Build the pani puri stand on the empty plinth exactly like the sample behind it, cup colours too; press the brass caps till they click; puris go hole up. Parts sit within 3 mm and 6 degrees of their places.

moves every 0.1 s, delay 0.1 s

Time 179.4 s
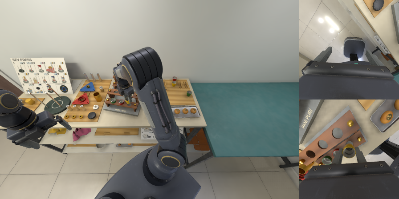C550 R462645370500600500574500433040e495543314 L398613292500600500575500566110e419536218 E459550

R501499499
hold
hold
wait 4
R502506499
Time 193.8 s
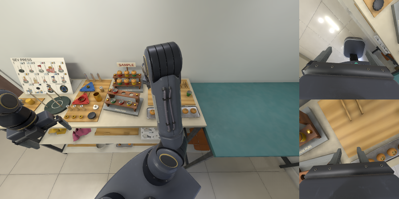C550 R508642395510597524593499463049e510540317 L398613292500600500575500566110e419536218 E459550

R545505524498496501500
R542506529497496501500
R539506534497496501500
R537506537498496501500
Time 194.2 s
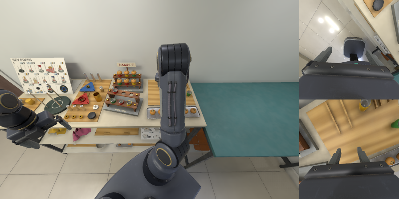C550 R528644405507598520595499469052e518545328 L398613292500600500575500566110e419536218 E459550

R536505537498496501500
R536505537498497501500
R535507536498497501500
R532510534498497501500
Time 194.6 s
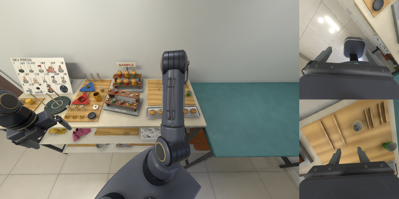C550 R544647422505599517597500474052e524557343 L398613292500600500575500566110e419536218 E459550

R527513529499497501500
R518515519
R510514510500499500500
R503507503
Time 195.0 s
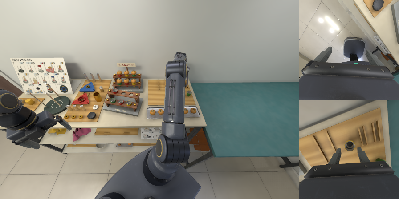C550 R555654434503599514598500478052e531574354 L398613291500600500575500566110e418536218 E459550

R501501500
hold
hold
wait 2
R499498498
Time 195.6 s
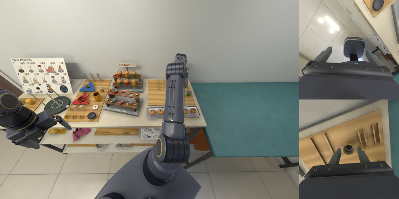C550 R557656436503599514598500479052e532577356 L398613292500600500575500566110e418536218 E459550

R498498498
hold
hold
hold
R500506499500499500500
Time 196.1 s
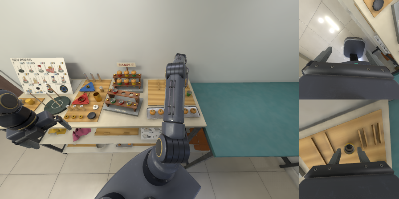C550 R556656436503599514598500479052e531576356 L398613292500600500575500566110e418536218 E459550

R500513499
R500515499
R499512499
R499506498
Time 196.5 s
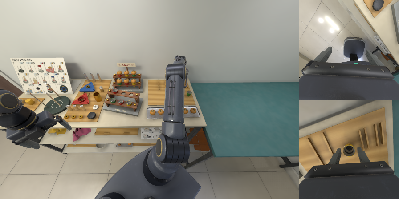C550 R556660436503599513598500480052e532578357 L398613292500600500575500566110e418536218 E459550

hold
R500499499
R500498499500500500486
hold
hold
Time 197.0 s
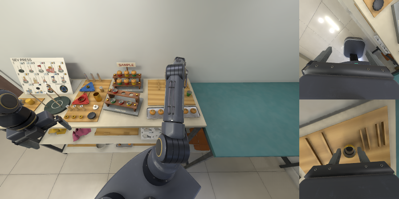C550 R556662436503599513598500480052e532579357 L398613292500600500575500566110e418536218 E459550

R500499499
hold
R500499499501500500497
hold
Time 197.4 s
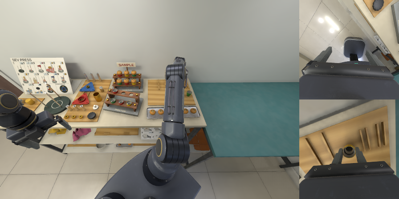C550 R556662436503599513598500480039e532579357 L398613292500600500575500566110e418536218 E459550

hold
R500499498500500500496
R500499498500500500508
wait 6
R496488495
R490476490
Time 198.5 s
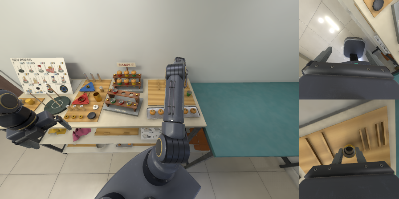C550 R556662435503599514598500480039e531577356 L398613292500600500575500566110e418536218 E459550

R480471480
R470475470e480462477
R465479465
R465484465
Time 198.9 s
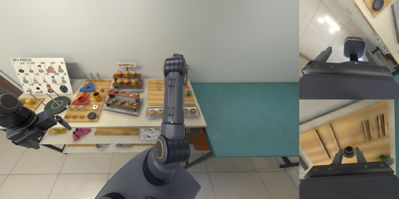C550 R548652428503599514598500480039e526565349 L398613291500600500575500566110e418536218 E459550

R465487465
R464487464
R464486465
R461486465
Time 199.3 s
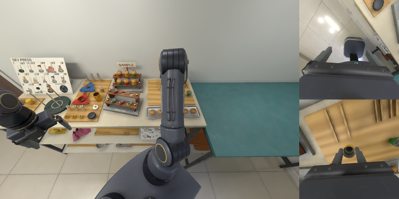C550 R532646413503599514598500480039e520551336 L398613292500600500575500566110e419536218 E459550

R460487468
R459487471
R456486475
R454486479
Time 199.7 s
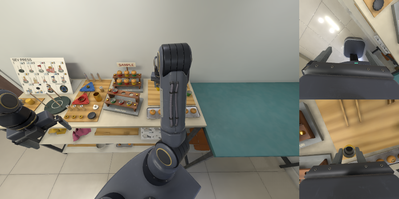C550 R515641399503599514598500480039e518542324 L398613292500600500575500566110e419536218 E459550

R453487483
R450487487
R451487492e476501495
R451488494
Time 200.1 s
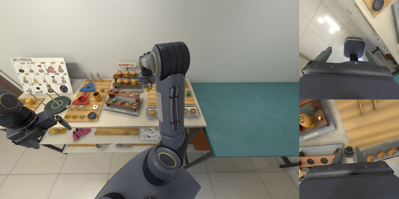C550 R494635392503599514598500480039e512540318 L398613292500600500575500566110e419536218 E459550

R450487495
R451487495500500500500
R450489495
R451493495
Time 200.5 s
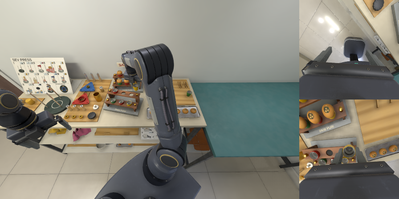C550 R472630390503599514598500479039e501541316 L398613292500600500575500566110e419536218 E459550

R456503495
R463512496
R478516498
R491516499
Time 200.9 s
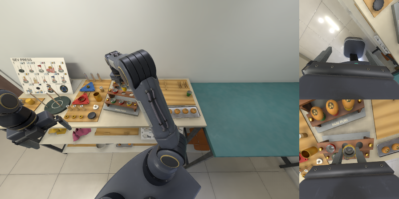C550 R452631388503599514598500480039e490547317 L398613292500600500575500566110e419536218 E459550

R499510499
hold
R501499499
hold
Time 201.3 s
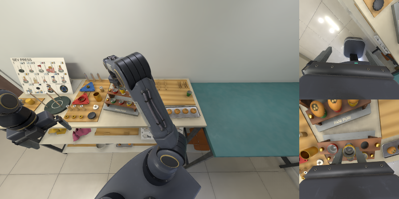C550 R450636388503599514598500480039e487548318 L398613292500600500575500566110e419536218 E459550

hold
hold
R502499500
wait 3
R500506500
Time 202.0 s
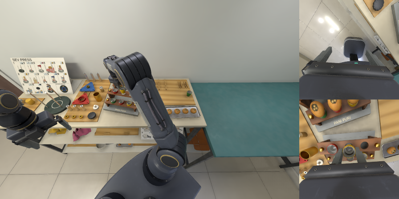C550 R450636388503599514598500480039e487548318 L398613292500600500575500566110e419536218 E459550

R499512501499500500500
R500515501
R500514500
R501512499
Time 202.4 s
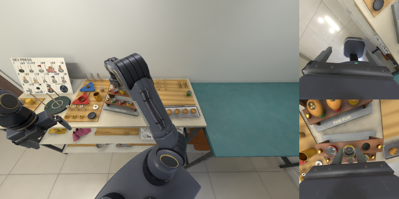C550 R450640389503599513598500480039e486550320 L398613292500600500575500566110e419536218 E459550

R501510499500500500510
R501506499
R501502499
hold
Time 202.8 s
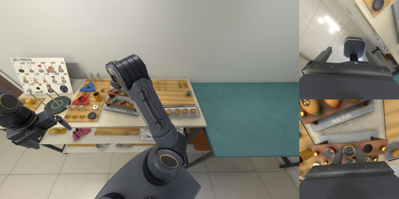C550 R450645389503599513598500480039e485551321 L398613292500600500575500566110e419536218 E459550

hold
hold
hold
hold
R502486499
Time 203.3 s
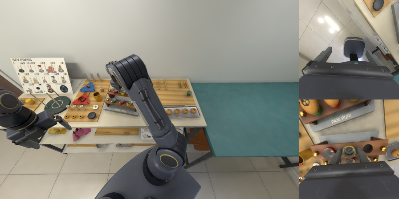C550 R450645389503599513598500480049e485552321 L398613292500600500575500566110e419536218 E459550

R507474500
R523475502499499500500
R540483504498498500500
R550494505
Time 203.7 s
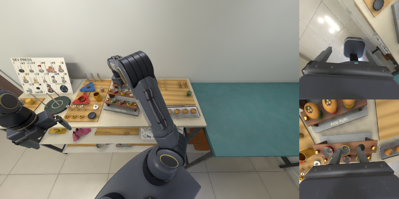C550 R457636390503599512598499481049e490548320 L398613292500600500575500566110e419536218 E459550

R552501505499499501500
R552504505499498501500
R551505506499498500500
R552506506498498500500
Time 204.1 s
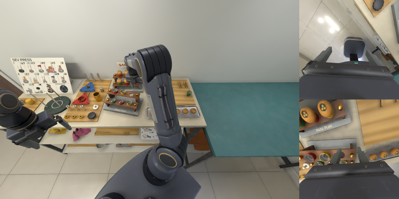C550 R479637392501599510599500483049e503543321 L398613292500600500575500566110e419536218 E459550

R551506505498498500503
R553506505499498500500
R551505505499498500500
R552505505499498500500
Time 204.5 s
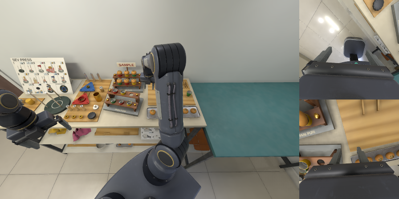C550 R501640395501600508599500486049e513542323 L398613292500600500575500566110e419536218 E459550

R552505505499498500500
R550505505498498500500
R551505505e511506511
R551506505499498500500
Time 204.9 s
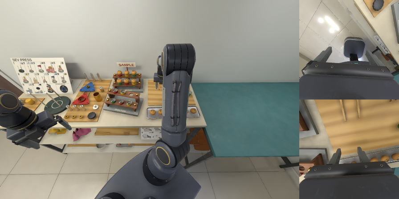C550 R524642398500600505599500489052e521544326 L398613292500600500575500566110e419536218 E459550

R551506505499498500500
R552506505499498500500
R551505505499498500500
R551505505499498500500
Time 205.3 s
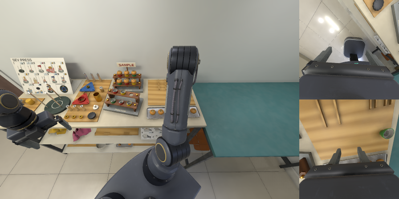C550 R546645400500600504600500492052e527548332 L398613292500600500575500566110e418536218 E459550

R550505505499498500500
R550506505499499500500
R551507505499499500500
R546511504499498500500
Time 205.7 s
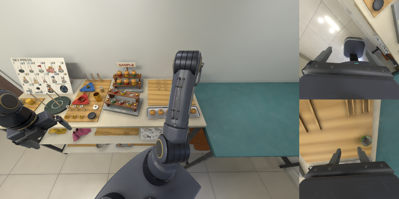C550 R569648403500600501600500495052e535555339 L398613292500600500575500566110e418536218 E459550

R538514503
R526515502500499500500
R513514500
R505508499500500499500
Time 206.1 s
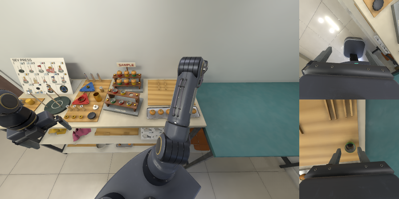C550 R583655405499600500600501497052e542564345 L398613292500600500575500566110e418536218 E459550

hold
hold
hold
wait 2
R499499498
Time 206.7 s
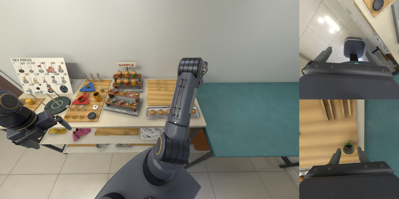C550 R584656405500600500600500497052e543565346 L398613292500600500575500566110e418536218 E459550

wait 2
R500498499
hold
R499503498
R499510498
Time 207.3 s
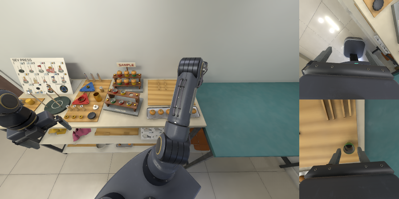C550 R584656405500600500600500497052e543565346 L398613292500600500575500566110e418536218 E459550

R499514498
R500513498
R500509498
hold
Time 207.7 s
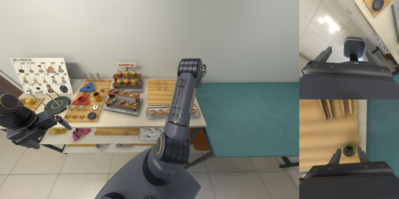C550 R583662404500600500600500497052e543567348 L398613292500600500575500566110e418536218 E459550

hold
R500499499500500500486
R500499499
hold
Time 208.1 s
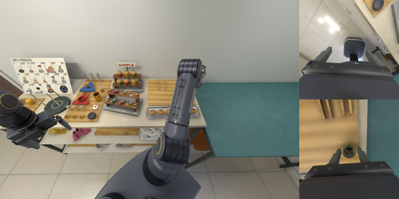C550 R583663404500600500600500497052e543567348 L398613292500600500575500566110e418536218 E459550

hold
hold
hold
R500499498500500500497
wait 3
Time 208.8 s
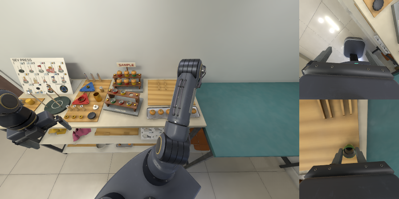C550 R583663404500600500600500497040e543567348 L398613292500600500575500566110e418536218 E459550

R493487498500499500500
R483475496500498500500
R469472494501497500500
R457476492500496500500
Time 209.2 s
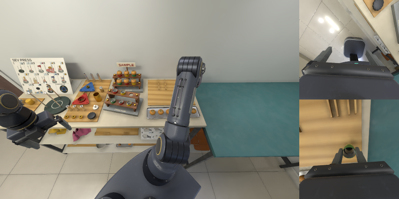C550 R578656403500600500600500499040e541563346 L398613292500600500575500566110e418536218 E459550

R450481491500496500500
R447485490500496500500
R447486490500496500500e480482483
R446486490500496501500e481484483
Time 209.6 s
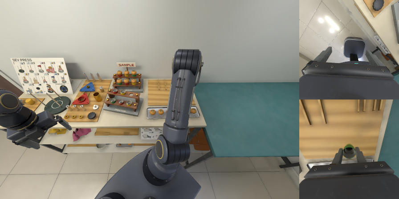C550 R553648399500600500600500506040e531550335 L398613292500600500575500566110e418536218 E459550

R449487490500496500500
R447486490500495500500
R446486490499495500500
R448487490499496500500
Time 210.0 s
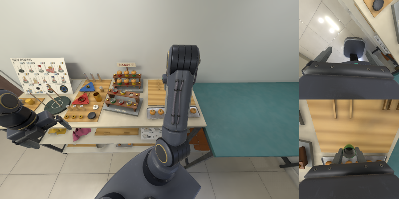C550 R533643396500600500599500512040e526546329 L398613292500600500575500566110e419536218 E459550

R448487490500496501500
R448487490500495501500
R447486490500495500500
R446487491500496500500
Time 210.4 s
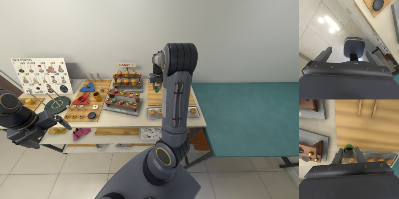C550 R507637392500600500598500519040e520542323 L398613292500600500575500566110e419536218 E459550

R447487491500496500500
R448487490500495500500
R448488490500495501500
R448489491500496501500
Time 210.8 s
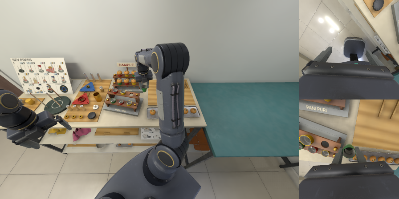C550 R487632388500600500597500525040e514542322 L398613292500600500575500566110e419536218 E459550

R452496491500496500500
R456504492500496500500
R471511494500497500500
R488514497
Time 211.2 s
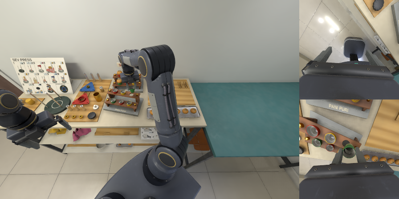C550 R467632385500600500595500531040e505544322 L398613292500600500575500566110e419536218 E459550

R496510498
hold
hold
R501499499
hold
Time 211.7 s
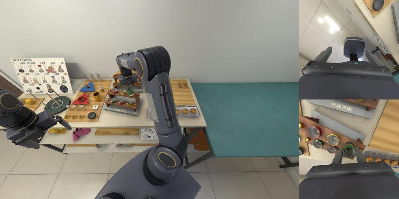C550 R465636385500600500595500531040e502545324 L398613292500600500575500566110e419536218 E459550

hold
hold
R502499500
hold
R501499499
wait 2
R500506500
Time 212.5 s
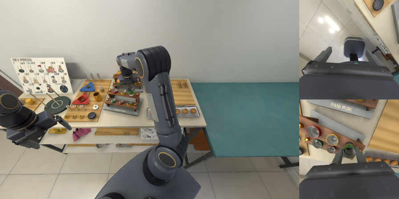C550 R465636385500600500595500531039e502545324 L398613292500600500575500566110e419536218 E459550

R499512500499500500500
R499515500
R500515500
R501513499
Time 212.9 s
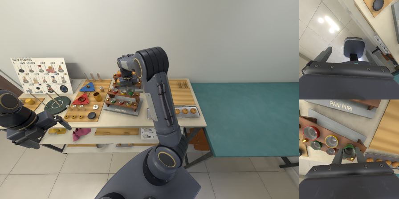C550 R465640385500600499595500531039e501547325 L398613292500600500575500566110e419536218 E459550

R501511498500500500509
R501506498
hold
hold
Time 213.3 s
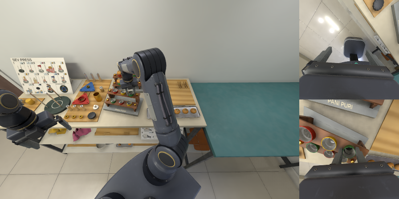C550 R465645385500600499595500531040e499548327 L398613292500600500575500566110e419536218 E459550

hold
hold
hold
hold
R501487499
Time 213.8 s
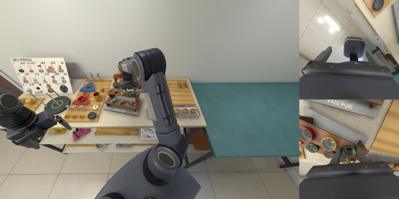C550 R465645385500600499595500531048e499548327 L398613292500600500575500566110e419536218 E459550

R502475499
R506474496500502500500
R510482493500505500500
R514490491500510500500e507491489
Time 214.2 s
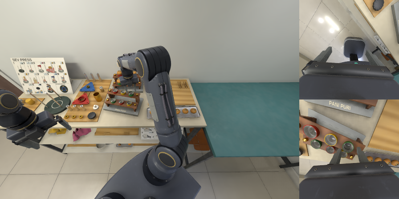C550 R466637384500600499596500529048e502545324 L398613292500600500575500566110e419536218 E459550

R517495489500515500503
R519500487500517500500
R522504485500518500500
R525508484500518500500
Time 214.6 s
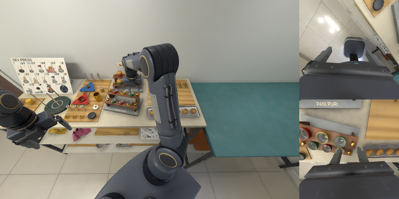C550 R474636379500600499600500507048e507541319 L398613292500600500575500566110e419536218 E459550

R525510484501517500504
R524511484500517500500
R524511483500517500500
R525511484500517499500
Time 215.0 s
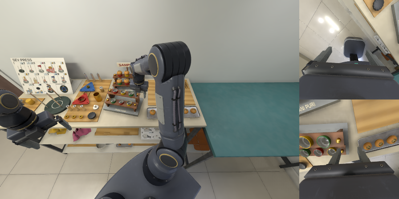C550 R485640373499600499598501480052e513538315 L398613292500600500575500566110e419536218 E459550

R525511484500516499500
R525513483500517500500
R525514484500517500503
R523515485500517500500
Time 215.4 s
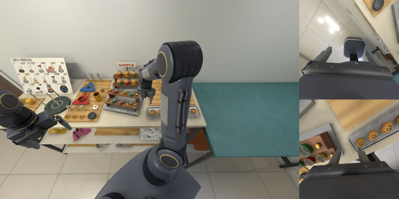C550 R495646366499600500590500456052e518536312 L398613292500600500575500566110e419536218 E459550

R520516487501517500500
R517518489500515499500
R513520491500511499500
R509520493500506500500
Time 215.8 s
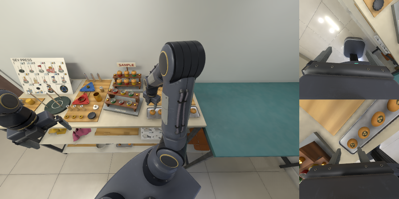C550 R503654361500600500577500436052e519536312 L398613292500600500575500566110e418536218 E459550

R505517496
R503510498
R501503499
hold
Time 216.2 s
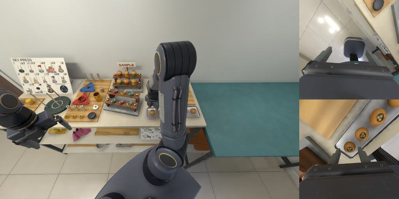C550 R506660360500600500575500434055e516538315 L398613292500600500575500566110e419536218 E459550

hold
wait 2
R501509498500501500500
R501518498
R500520498
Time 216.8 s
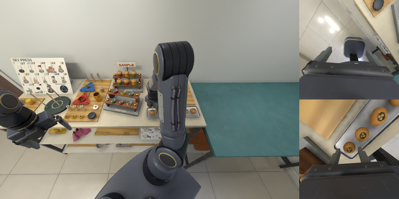C550 R506663359500600500574500433055e515539317 L398613292500600500575500566110e419536218 E459550

R500515499
R501507499
hold
hold
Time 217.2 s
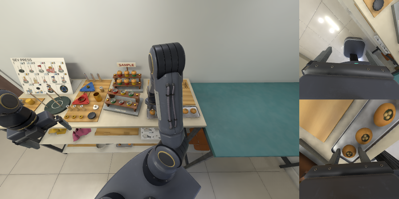C550 R506669359500600500574500433055e512542322 L398613292500600500575500566110e419536218 E459550

R500499499501500500497
R500500499501500500496
R500500499500500500500
hold
